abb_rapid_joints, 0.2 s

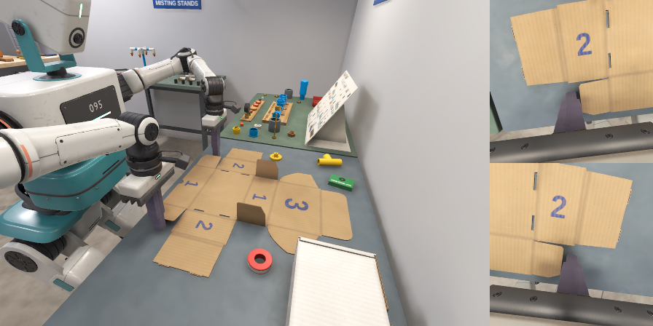R joints 114 44 -109 124 -77 79 -96, 360 -164 816, 0 0 -100, -15 -99 0, 0. L joints 113 50 -111 113 -78 81 -129, 417 222 816, 0 0 -100, -14 -99 0, 0. Torso joints 215. Base. Camera 612 -553 1255, -9 85 -52, 99 12 3
T_ROB_R: MoveAbsJ [113.5,44.4,-109.2,124.0,-77.2,79.1,-96.1], vmax, fine, tool0;
T_ROB_R: g_MoveTo 0.0;
T_ROB_L: MoveAbsJ [112.9,50.3,-111.4,113.1,-77.8,81.2,-128.8], vmax, fine, tool0;
T_ROB_L: g_MoveTo 0.0;
Set_torso [215.1];
Set_base [0.0,0.0,0.0];

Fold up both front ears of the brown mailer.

T_ROB_R: MoveAbsJ [113.4,44.4,-109.0,124.0,-77.2,78.9,-96.0], vmax, fine, tool0;
T_ROB_R: g_MoveTo 0.2;
T_ROB_L: MoveAbsJ [112.9,50.0,-111.3,113.1,-77.7,81.2,-128.5], vmax, fine, tool0;
T_ROB_L: g_MoveTo 0.3;
Set_base [0.1,0.0,0.0];
